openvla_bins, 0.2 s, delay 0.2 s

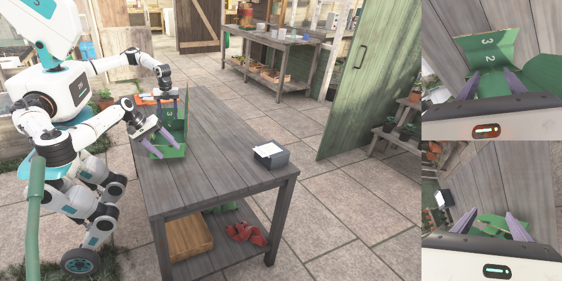R -181 44 1023, 58 65 50, -82 44 37, 84. L -231 -126 1316, 0 85 53, 99 -7 11, 69. Base. Camera 689, 1 -84 -54

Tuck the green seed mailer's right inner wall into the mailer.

125 108 140 128 128 128 168 128 128 128 127 129 128 124 128 128 128
